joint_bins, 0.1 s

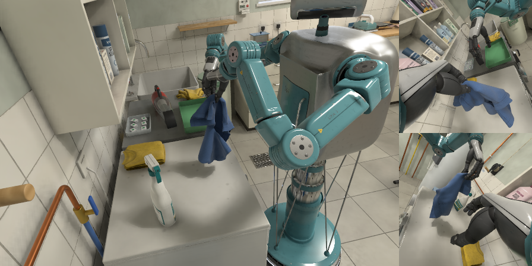R joints 44 47 -16 127 84 -82 -5, 411 -167 1153, 13 22 -97, 48 84 25, 70, tips 15 5 125, 21 89 126, 4 90 125. L joints 71 26 -38 117 72 -91 14, 431 43 1203, 8 -14 -99, -50 85 -17, 0, tips 13 -49 123, 18 -63 126, 4 -65 125. Torso joints 373. Base. Camera 578 795 1555, -8 -84 -53, -98 16 -10

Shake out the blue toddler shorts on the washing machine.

128 128 128 128 128 128 128 187 128 128 128 128 128 128 128 128 128 128 128 128 128 128 128 128 0 128 128 128 128 128 128 128 128 128 128 128 128 128
